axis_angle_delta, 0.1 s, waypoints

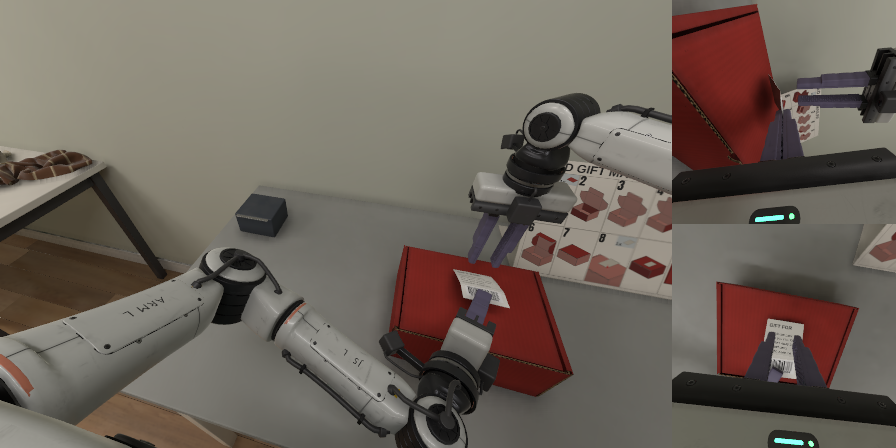R 562 -139 200, 0 0 -100, 6 -100 0, 30. L 482 -138 173, 92 -34 -19, 21 0 98, 0. Base. Head 18 42. Camera 150 26 591, 71 23 -67, 31 -95 0

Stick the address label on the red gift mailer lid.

right position: -0.1 0.0 -0.6; rotation: 0.31 0.29 -0.91 0.3
left position: 0.0 0.1 -0.3; rotation: 0.21 -0.52 0.83 0.8; gripper: 0.0
base: 0.0 0.0 0.0
head: -0.5 0.2
